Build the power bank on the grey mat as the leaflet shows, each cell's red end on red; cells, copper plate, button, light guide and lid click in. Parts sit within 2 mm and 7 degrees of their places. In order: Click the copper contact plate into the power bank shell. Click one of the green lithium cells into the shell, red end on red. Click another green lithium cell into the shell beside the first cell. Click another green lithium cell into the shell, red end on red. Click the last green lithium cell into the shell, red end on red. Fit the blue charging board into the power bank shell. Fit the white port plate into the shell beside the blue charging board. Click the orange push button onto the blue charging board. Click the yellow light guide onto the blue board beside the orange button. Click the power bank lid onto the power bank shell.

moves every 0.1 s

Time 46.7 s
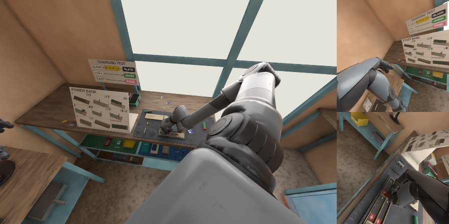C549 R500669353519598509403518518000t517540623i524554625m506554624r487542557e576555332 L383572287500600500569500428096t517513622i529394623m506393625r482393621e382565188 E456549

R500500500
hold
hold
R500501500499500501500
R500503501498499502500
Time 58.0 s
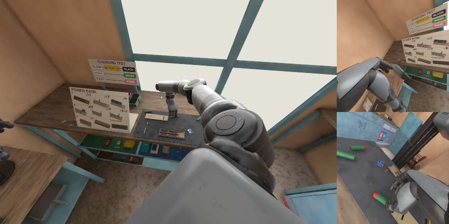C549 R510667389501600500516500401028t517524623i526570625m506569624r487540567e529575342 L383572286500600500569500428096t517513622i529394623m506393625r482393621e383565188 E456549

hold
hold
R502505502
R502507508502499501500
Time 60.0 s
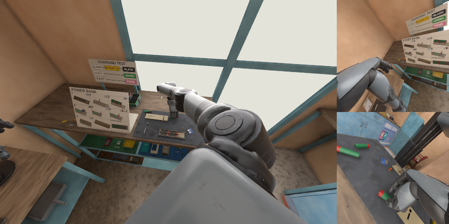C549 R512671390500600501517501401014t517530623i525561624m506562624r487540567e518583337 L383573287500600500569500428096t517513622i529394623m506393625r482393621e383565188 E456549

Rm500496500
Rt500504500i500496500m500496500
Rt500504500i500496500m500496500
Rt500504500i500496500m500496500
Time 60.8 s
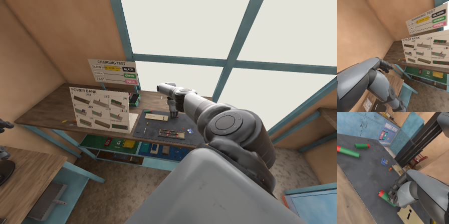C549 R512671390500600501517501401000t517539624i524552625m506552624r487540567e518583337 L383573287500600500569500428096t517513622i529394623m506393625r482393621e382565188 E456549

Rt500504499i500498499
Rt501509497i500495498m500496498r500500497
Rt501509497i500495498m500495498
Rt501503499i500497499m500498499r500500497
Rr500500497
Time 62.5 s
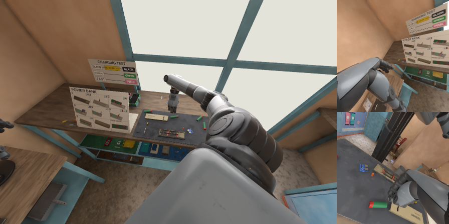C549 R511657388501600501466501406000t517541623i524552624m506550624r487541561e551586335 L383573287500600500569500428096t517513622i529394623m506393625r482393621e383565188 E456549

R496501493500540501500e539504484
R496501493500540501500e540502482
R496500492499540501500
R496500492499540501500
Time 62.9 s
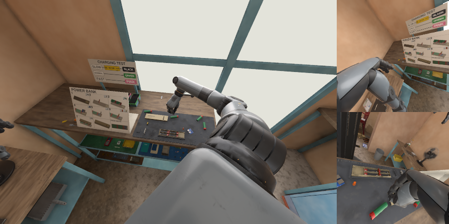C549 R509657385501600501419501442000t517541623i524552624m506550624r487541561e567587327 L383572286500600500569500428096t517513622i529394623m506393625r482393621e382565188 E456549

R496501493500539501500
R496502493500540501500m500499500
R497502493500540501500
R497502493501540501500
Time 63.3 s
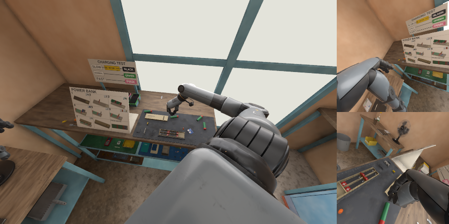C549 R507657382501600500400501496000t517541623i524552624m506550624r487541561e582586316 L383572287500600500569500428096t517513622i529394623m506393625r482393621e382565188 E456549

R496502493501540500500
R496501492500540501500e515507475
R495501492500540501500e506524469
R495501493501540501500e496538464
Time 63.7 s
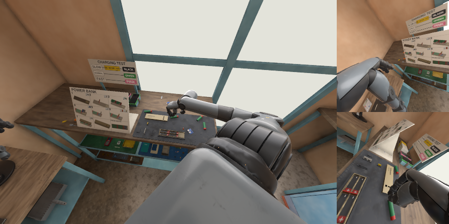C549 R506657378501600499415501553000t517541623i524552624m506550624r487541561e588589305 L383572287500600500569500428096t517513622i529394623m506393625r482393621e382565188 E456549

R496501494501540501500e485544462
R496502493501540500500
R495502493501540499500
R495502493501540499500
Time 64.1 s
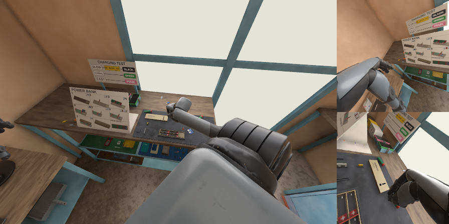C549 R504657376500600500460500591000t517541623i524552624m506550624r487541561e579607291 L383573287500600500569500428096t517513622i529394623m506393625r482393621e382565188 E456549

R495502493500539500500
R495503492500539500500
R495503492500540499500e458522494
R494503492500539499500e457518499
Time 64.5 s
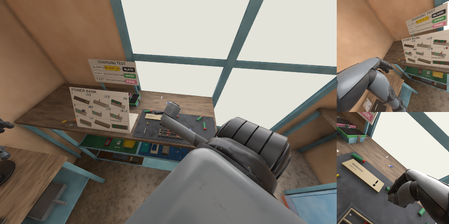C549 R503657373500600501518499598000t517541623i524552624m506550624r487541561e563619285 L383573287500600500569500428096t517513622i529394623m506393625r482393621e382565188 E456549

R493502492499539499500e454514501
R493502492499540499500e452510502
R494502492499539499500e453507504
R494502491499539499500e453504505
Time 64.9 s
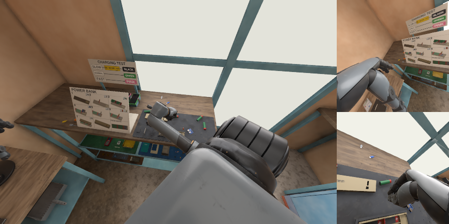C549 R501657370500600501570500571000t517541623i524552624m506550624r487541561e544623285 L383573287500600500569500428096t517513622i529394623m506393625r482393621e383565188 E456549

R493502491499539499500e454500507
R493502492499539499500e453497507
R494501494500539499500e439493498
R494501493500539499500e425486491
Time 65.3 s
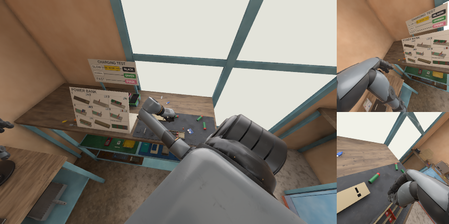C549 R500656368500600502598500520000t517541623i524552624m506550624r487541561e522622286 L383572286500600500569500428096t517513622i529394623m506393625r482393621e382565188 E456549

R492503491499532499500e436482493
R493503492498516499500e467489497
hold
hold
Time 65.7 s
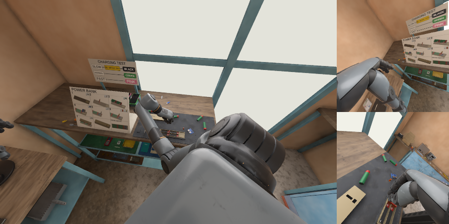C549 R498657365501600500600499490000t517541623i524552624m506550624r487541561e506618285 L383573287500600500569500428096t517513622i529394623m506393625r482393621e383565188 E456549

hold
hold
hold
hold
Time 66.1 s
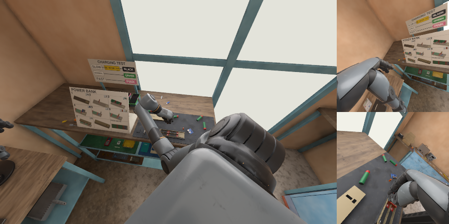C549 R498657365501600500600499491000t517541623i524552624m506550624r487541561e505618285 L383572287500600500569500428096t517513622i529394623m506393625r482393621e382565188 E456549

R498500500
hold
hold
hold
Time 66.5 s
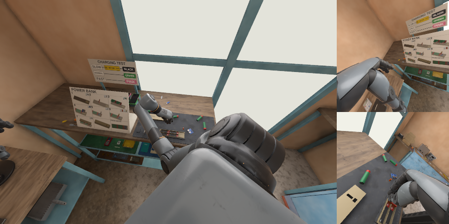C549 R497657365501600500600499491000t517541623i524552624m506550624r487541561e505618285 L383572287500600500569500428096t517513622i529394623m506393625r482393621e382565188 E456549

hold
R502501503500493500500t500502500i500499500m500501500e509504499
R505502507500484500500t500495500i501506500m500507500r500499502e522508500
R510502513500475500500t500487500i501513501m500514500r500499505e538512503
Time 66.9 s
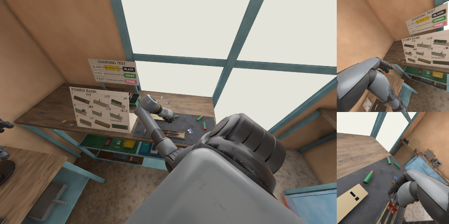C549 R499658367501600500600499507000t517539624i524555625m506554624r487541562e510619285 L383573287500600500569500428096t517513622i529394623m506393625r482393621e383565188 E456549

R512502517500468501500t500485500i501514501m500517500r500499505e550513505
R513504518500463501500t500488500i501512500e551510501
R513504518500462501500e548506498
R512503519500461501500e557501504
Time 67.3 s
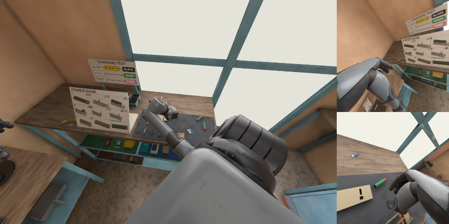C549 R504659375501600500581500558027t517525624i525569625m506569624r487540566e530624286 L383572287500600500569500428096t517513622i529394623m506393625r482393621e382565188 E456549

R512502519500461501500e560497507
R513503518500461501500e553493503
R513503519500461501500e547491501
R513502519501462501500e544488503
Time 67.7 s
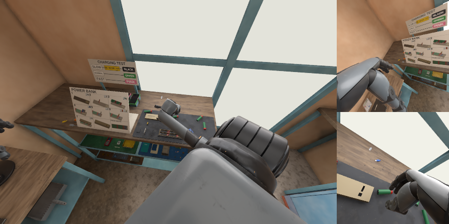C549 R509661383501600499535500593028t517524623i526569625m506569624r487540566e553621288 L383572287500600500569500428096t517513622i529394623m506393625r482393621e382565188 E456549

R513502519501463501500e542485505
R512504518501465501500
R510506515500470501500
R507510511500480501500
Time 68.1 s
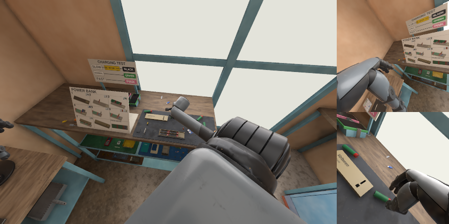C549 R514664390501600500488500599028t517524623i526569625m506569624r487540566e568614292 L383572287500600500569500428096t517513622i529394623m506393625r482393621e382565188 E456549

R504513507501490501500
R502509502501496501500
R501502500500499501500
hold
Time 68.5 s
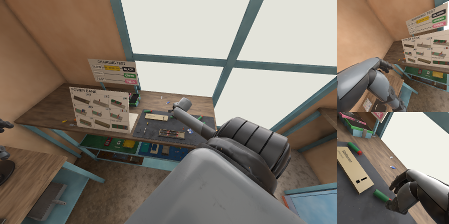C549 R515667391500600500482500598028t517524623i526569625m506569624r487540566e571613292 L383572287500600500569500428096t517513622i529394623m506393625r482393621e383565188 E456549

hold
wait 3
R500500500
R501500500
hold
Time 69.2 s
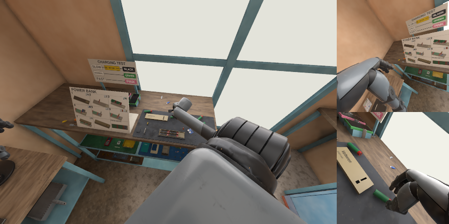C549 R515667391500600500482500598028t517524623i526569625m506569624r487540566e571613292 L383572287500600500569500428096t517513622i529394623m506393625r482393621e383565188 E456549

hold
hold
R495508500
R490516499
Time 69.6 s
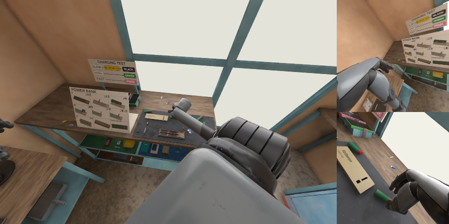C549 R514669391500600500482500598028t517524623i526569625m506569624r487540566e570613293 L383572287500600500569500428096t517513622i529394623m506393625r482393621e382565188 E456549

R491519499
R495516499
R499509499
hold
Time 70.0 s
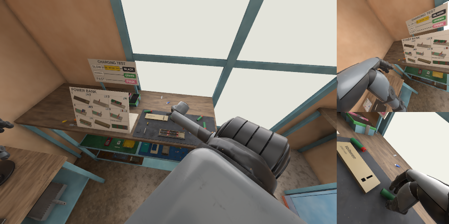C549 R512675391500600500482500598028t517524623i526569625m506569624r487540566e567615292 L383572286500600500569500428096t517513622i529394623m506393625r482393621e383565188 E456549

R501501500
R500500500
Rt500504500i500497500m500498500
Rt500506500i500495500m500496500
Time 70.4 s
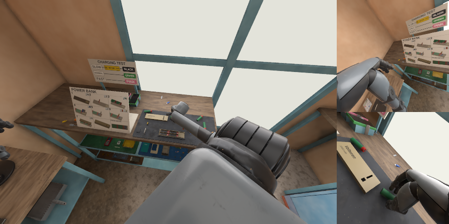C549 R512675391500600500482500598025t517526624i525568625m506568624r487540566e567615292 L383572287500600500569500428096t517513622i529394623m506393625r482393621e383565188 E456549

Ri500495500m500496500
Rt500504500i499495500m500495500
Rt500504500i499495500m500496500
Rt500504500i499495500m500495500
